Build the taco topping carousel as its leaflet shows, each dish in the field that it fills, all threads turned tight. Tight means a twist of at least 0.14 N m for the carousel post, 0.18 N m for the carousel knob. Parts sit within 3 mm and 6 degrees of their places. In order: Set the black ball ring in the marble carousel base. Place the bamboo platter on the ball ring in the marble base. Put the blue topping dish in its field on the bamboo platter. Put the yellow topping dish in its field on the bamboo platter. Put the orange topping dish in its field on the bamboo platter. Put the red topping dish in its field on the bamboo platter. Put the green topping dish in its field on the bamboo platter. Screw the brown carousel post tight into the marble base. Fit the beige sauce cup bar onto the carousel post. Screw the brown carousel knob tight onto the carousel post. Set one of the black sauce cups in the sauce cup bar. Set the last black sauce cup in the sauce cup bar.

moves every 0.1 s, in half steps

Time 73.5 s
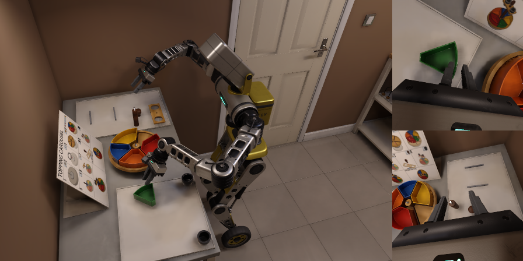C542 R424738594433570473462500593052e497715669 L451778469455586474450499586020e532724437

L497510500
L495522496499502498500
L494536495
L491544495
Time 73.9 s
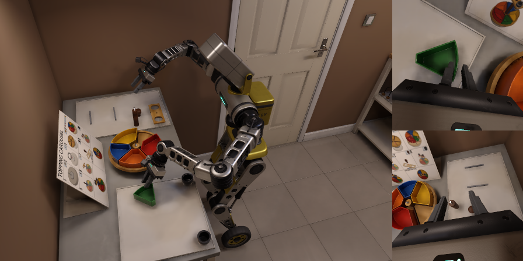C542 R424738594433570473462500593052e497715669 L450784468456586474451500587020e531726438

L492538496
L495524496
L499512498
L500504500
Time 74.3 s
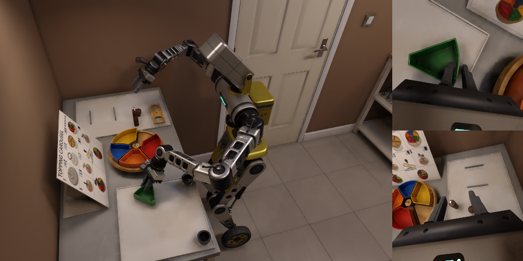C542 R424738594433570473462500593052e497715669 L449788467455586474451500587020e531729439

hold
L500500500500500500480
hold
hold
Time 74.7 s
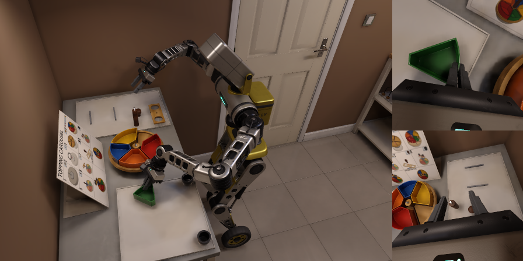C542 R424738594433570473462500593052e497715669 L449788467455586474451500587004e531729439

hold
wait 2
L500488500
L500472503500504500500
L497446510500512500500
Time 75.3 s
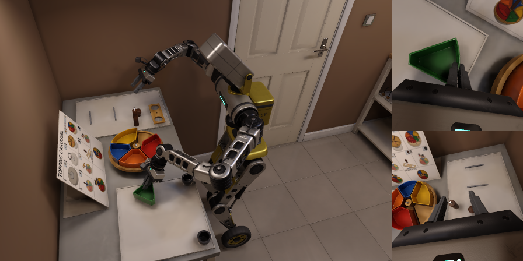C542 R424738594433570473462500593052e497715669 L449786468455586475452500588004e531728438

L497424520498520501500
L499422541498526501500e499464498
Re500500500 L498430560500530500500e488464507
L496444574500534500500
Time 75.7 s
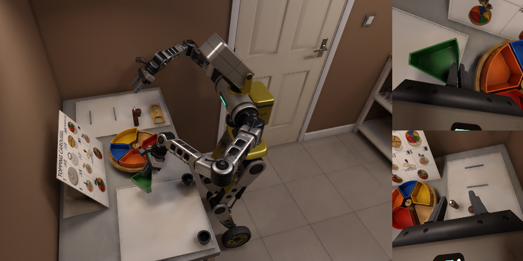C542 R424738593433570473462500593052e497715669 L449770476451586484469500595004e531721438

L495460579499536498500
L496470586499536498500
L498476595500536500500
L498482602501536502500
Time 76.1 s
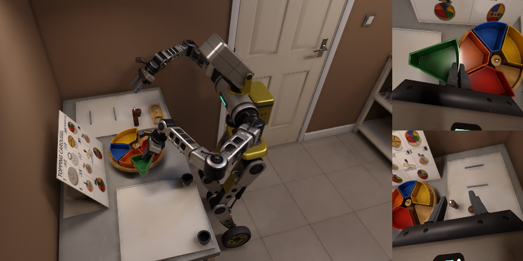C542 R424738594433570473462500593052e497715669 L448762495449586498496501600004e524718443

L498484605501534502500e458488537
L499486607500534500500
L499486607500534500500
L499486610500534500500
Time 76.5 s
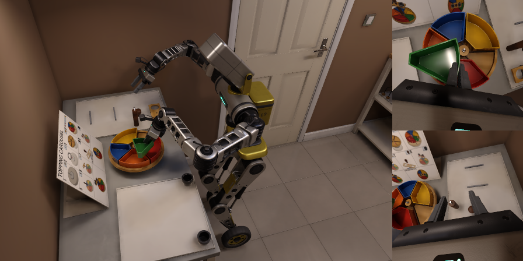C542 R424738594433570473462500593052e497715669 L448759519450586512523500597004e514716452

L500488608500534500500
L501494606500534500500
L499504600500532503500
L500520581501520502500
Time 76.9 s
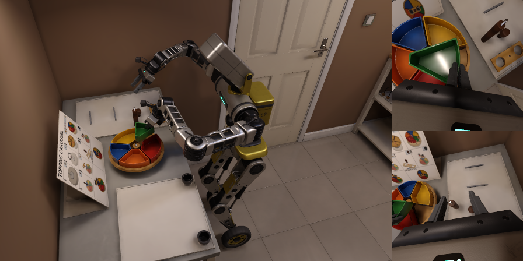C542 R424738594433570473462500593052e497715669 L447758543454586524547500588004e505717466

L501534560500508500500e477512543
L500536533e488508524
L500528510
L500514500
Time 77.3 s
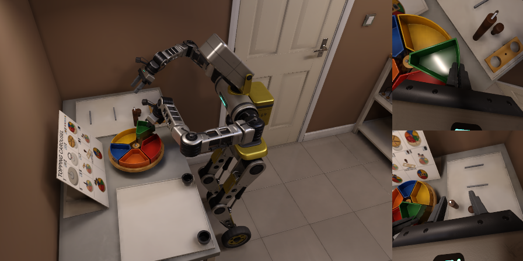C542 R424738594433570473462500593052e497716669 L447766551456586526550500586004e502719472

hold
hold
hold
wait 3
L500510497
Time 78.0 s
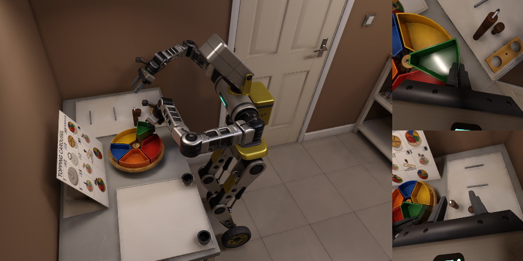C542 R424738594433570473462500593052e497716669 L447766551455586526550500586004e502719472

L500522497
L500534500498498501500
L500538500
L500532500
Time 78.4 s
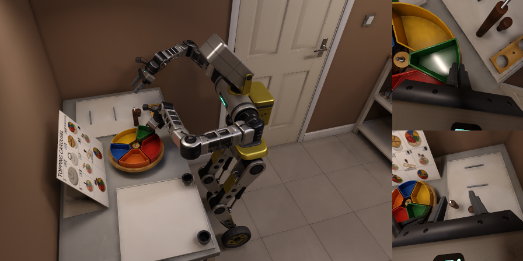C542 R424738594433570473462500593052e497716669 L447774551455586525550501587004e502723472

L500522500
L500516500
L500514500
L500508500
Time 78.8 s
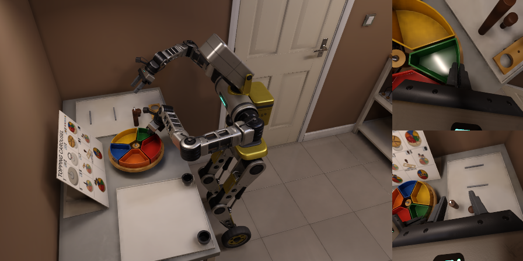C542 R424738594433570473462500593052e497716669 L447778551455586525550501587004e502725472

hold
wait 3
L500502500500500500510
L500502500500500500509
hold
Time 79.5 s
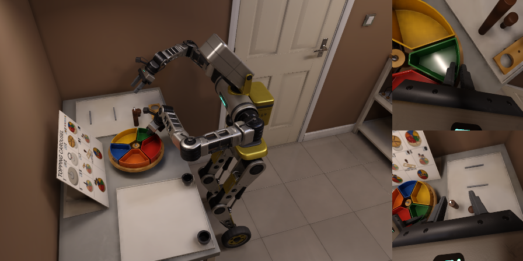C542 R424738594433570473462500593052e497716669 L447778551455586525549501587013e502726472

hold
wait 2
R500504497502494496500 L500484500
R500510493504490492500 L500468500
R500516487506484485500 L500454500
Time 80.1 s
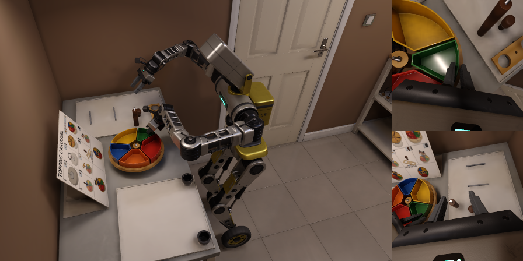C542 R424739593437572472459500591052e497715668 L447774551455586525549501587013e502724472

R502522486510476480500 L501444494500500500503
R502522486511472479500 L506444475500498500500
R502520486514472479500e474488477 L509452450501494502513
R505518486515472481500e476482476 L513458422504484505500
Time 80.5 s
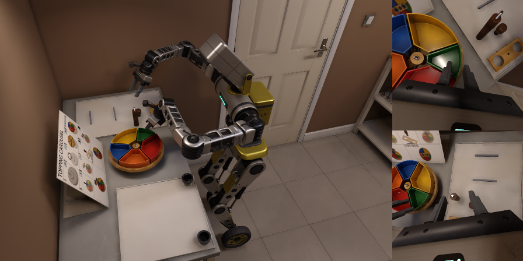C542 R424744590455583468442500581052e492714664 L449763546454585524548501588027e504718467

R504516489515472481500e474488472 L515460402505474509509
R504516492517472479500 L518466395505472509500
R502516493518472481500 L517468394505474509508
R502514493519472483500 L518472393503474508500
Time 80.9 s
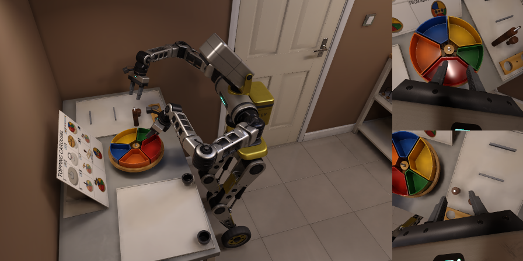C542 R425747588475593471425500566052e485712657 L452755523443581517529500596044e517716450

R504514495521472484500 L520472391502474509507e574492435
R502514496520474487500 L520472391502474509500e576492444
R502512496521474489500 L520472391502474509508e579496449
R502512496523472487500 L518472390500476507500
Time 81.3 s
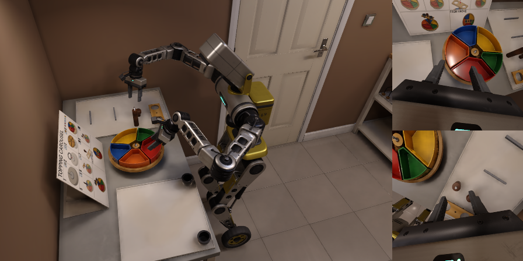C542 R426750587491598483413500549052e479710648 L457748498436576506510500600059e534715437

R499512496523472487500 L518472390499476508509
R498518494521476491500 L520472391499476508500
R497520490518480494500 L519472394499476508508
R495522486510488497500 L518474403499478508500
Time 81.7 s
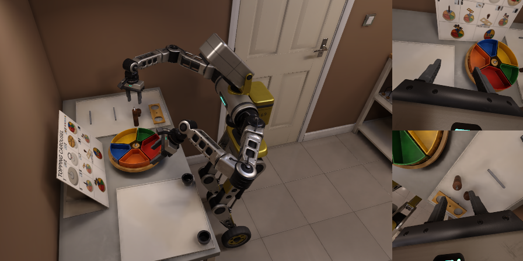C542 R425754585500600498405501532052e474709638 L461742474431572494491500600076e551716430

R493524485 L516478412500482507500
R495518491 L513484435500488503500
R499506496 L509490455
L503494478
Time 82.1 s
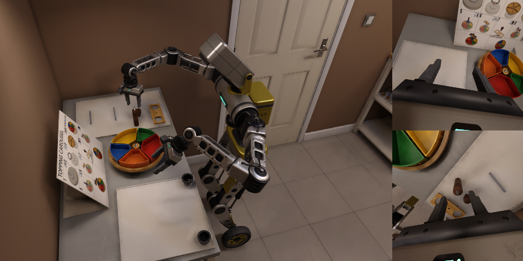C542 R425757583500600500405501530052e473710636 L464738459430570487482500598076e561717428

hold
hold
hold
hold
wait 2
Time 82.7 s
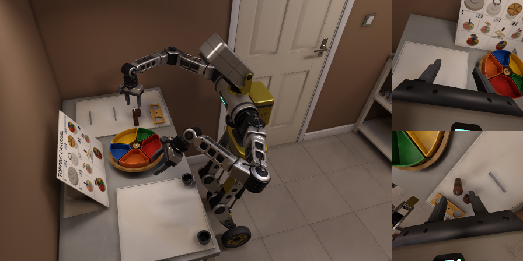C542 R425757583500600499405500530052e473710636 L464738458430570487482500598076e562717428

R501512502
R500528503
R498546501
R500560500501500502500
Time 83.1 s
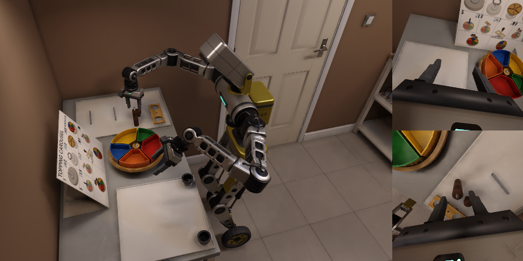C542 R425765583500600500405500530052e473713637 L464738458430570487482500598076e562717428

R500564500
R500560500
R501546502
R500530500
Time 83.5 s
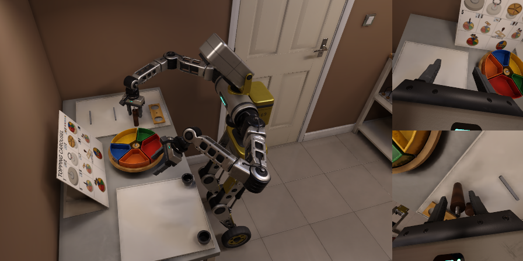C542 R425777583500600500405500530052e473718637 L464738458430570487482500598076e562717428

R500514500500500500500
hold
hold
R500500500500500500460
R500500500500500500460
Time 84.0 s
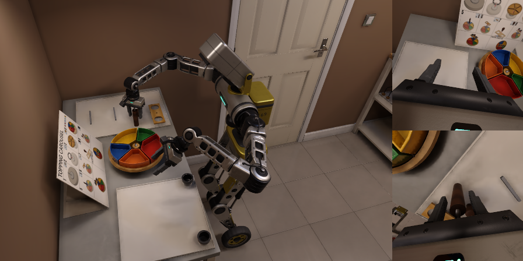C542 R425778583500600500405500530039e473719637 L464738458430570487482500598076e562717428

R500500500500500500460
R500500500500500500473
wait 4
R500488500500498500500
R500472500500494500500
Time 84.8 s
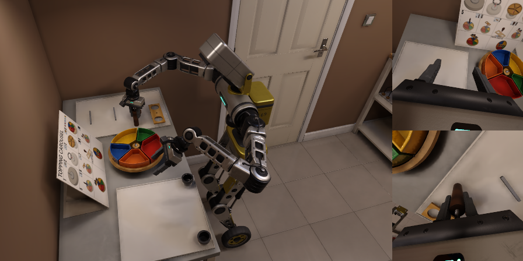C542 R425777583500600500404500529027e473718637 L464738458430570487482500598076e562717428

R500448493500484500500
R502432486500474500500
R505432474500466500500
R506440462500464500500
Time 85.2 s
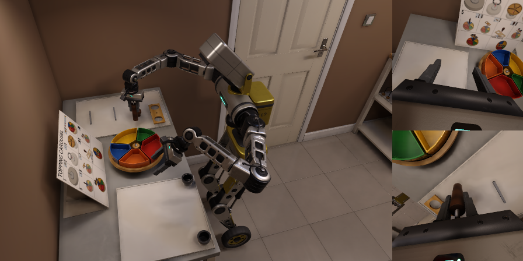C542 R425764580500600500401500512027e472713635 L464738458430570487482500598076e562717428

R505452458502464499500
R507464457500464500500
R507474454500464500500
R507480454500464500500
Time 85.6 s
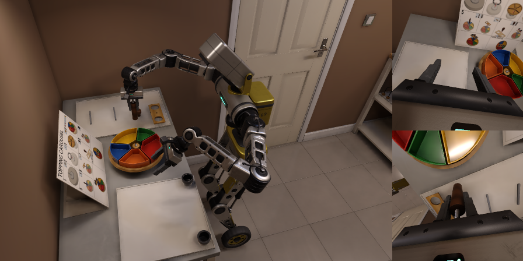C542 R427755570500600500401500484027e470710627 L464738458430570487482500598076e562717428

R507482450500464500500e495486461
R508482445500464500500e496484455
R509486443500464500500 Le504496499
R510490437500462500500
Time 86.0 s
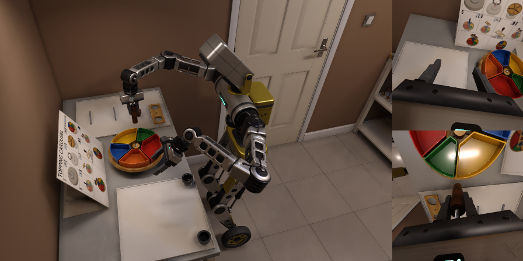C542 R429752558500600501410500457027e469707617 L464738458429570487482500598076e562717428

R509490433498462501500
R510490431498464501500
R512492430500464500500
R512494430500464500500
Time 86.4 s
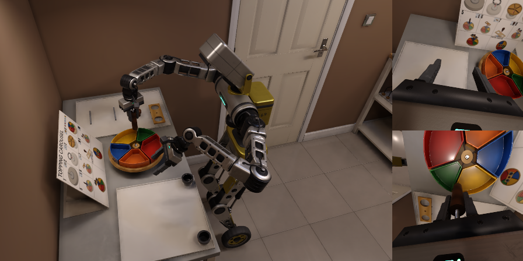C542 R431749543500600500426500433027e469706603 L464738458430570487482500598076e562717428

R509496433500464500500
R510498437500466500500
R510504437498474501500
R508510441498482501500
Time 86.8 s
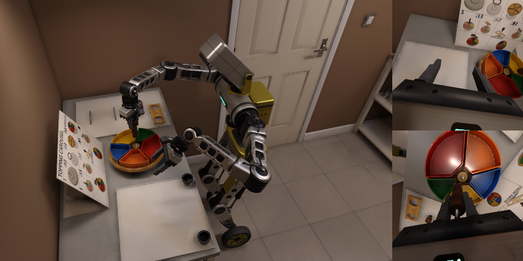C542 R433749529500600500445500416027e472706588 L464738458430570487482500598076e562717428

R505516461
R504520482
hold
R500504500
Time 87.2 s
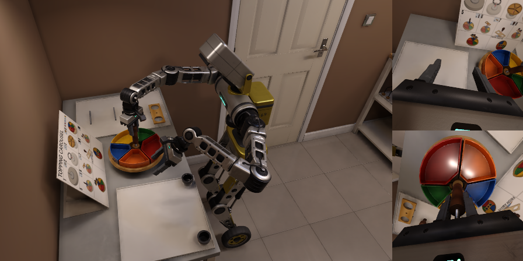C542 R434753523500600500448500415027e473708583 L464738458430570487482500598076e562717428

hold
hold
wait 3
R498510501503500500500
R497520500
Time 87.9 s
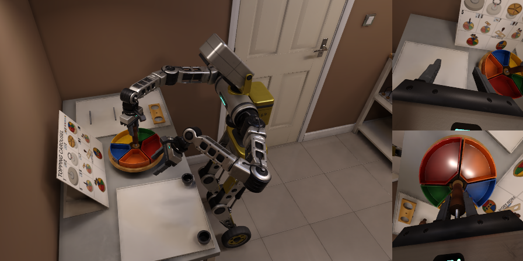C542 R434754523500600501448500415027e473708583 L464738458430570487482500598076e562717428

R499522498
R500518500501502502500
hold
R500502500500500500500
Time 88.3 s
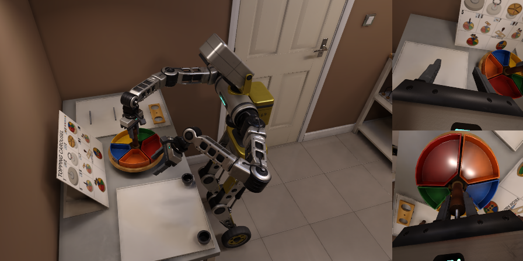C542 R434757523499600501447501415027e473710583 L464738458430570487482500598076e562717428

hold
hold
R500502500500544500500
R500502500500588500500
R500502500498604501500
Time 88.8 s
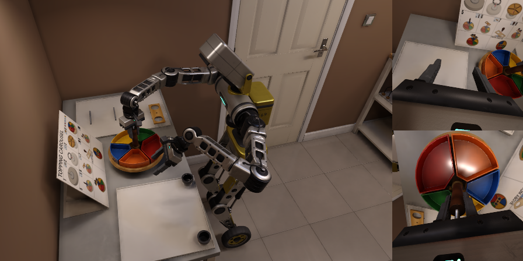C542 R434757523499600501423501436027e473710582 L464738458430570487482500598076e562717428

R500502500498606501500
R500502500500606503500
R499502498500606503500
R497502500500604503500
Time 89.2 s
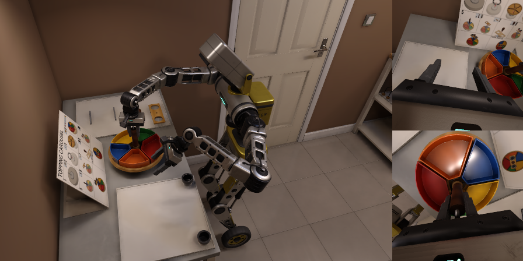C542 R434757523500600501401500512027e473710582 L464738458430570487482500598076e562717428

R497502500500604503500
R497502500500606503500
R497502500501606504500
R496502501501606504500
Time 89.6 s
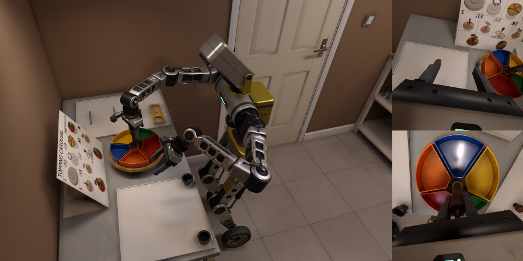C542 R434757523501600501440499580027e473709582 L464738458430570487482500598076e562717428

R496502501501606504500
R496502501501606504500
R496502501501606504500
R496502501501604504500
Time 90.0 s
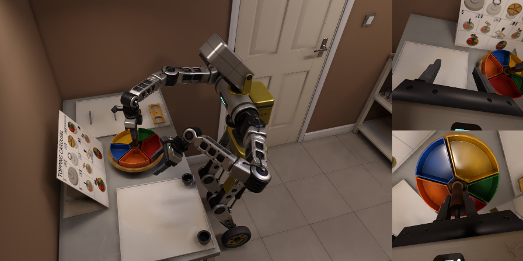C542 R434757523500600501516499599027e473709583 L464738458430570487482500598076e562717428

R497502502502604503500
R495502504502606503500
R495502504501606502500
R497502502501606502500 L500500500
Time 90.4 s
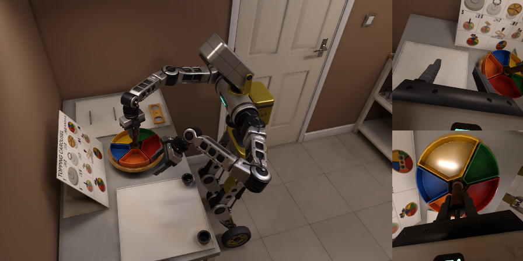C542 R434758523500600501582500557027e474708582 L464738458430570487482500598076e562717428

R497502502500606503500e501488502
R498502504500604503500
R498502504501598502500
R498502504501562502500
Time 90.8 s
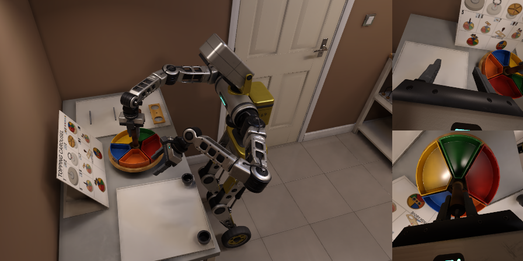C542 R434758523500600501598500483027e474707582 L464738458430570487482500598076e562717428

hold
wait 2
R500500500500500500500
hold
hold
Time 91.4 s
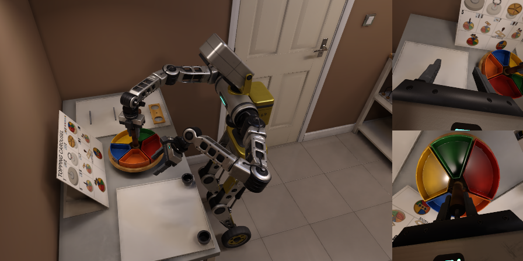C542 R434758523500600501596500473027e474707582 L464738458430570487482500598076e562717428

hold
R500500500500500500500
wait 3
R500500500500500500510
R500500500500500500509
hold
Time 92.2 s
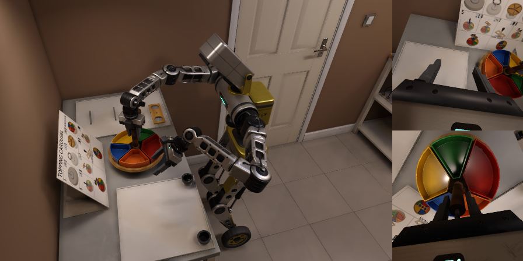C542 R434758523500600501596500473036e474707582 L464738458430570487482500598076e562717428

hold
R500500500501490502500
R500500503501448502500
R500502503500410500500
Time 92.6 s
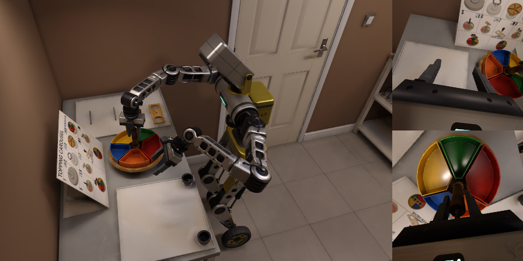C542 R434758523499600501600501500036e474707582 L464738458430570487482500598076e562717428

R500502503500396500500
R498500501500392500500
R500500500500392500500
R502500499500392497500
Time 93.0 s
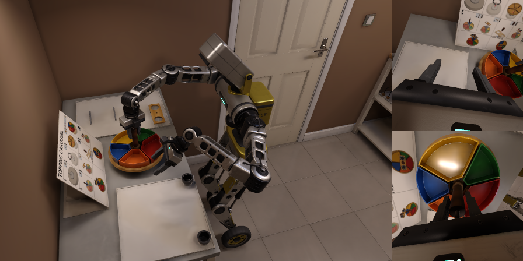C542 R434758523499600500568501573036e473708584 L464738458430570487482500598076e562717428

R500500500502392499500
R499500498500394500500
R500500500499394498500
R500500500499392498500
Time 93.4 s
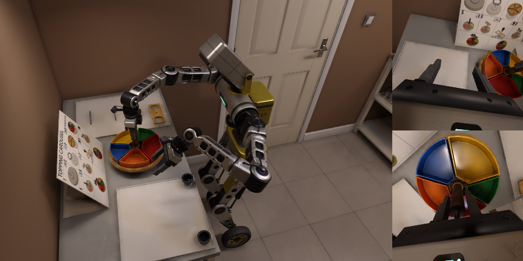C542 R434758523500600500493500600036e473709583 L464738458430570487482500598076e562717428

R500502500500392500500
R500500500500392500500
R502500499500392500500
R500500500500392500500
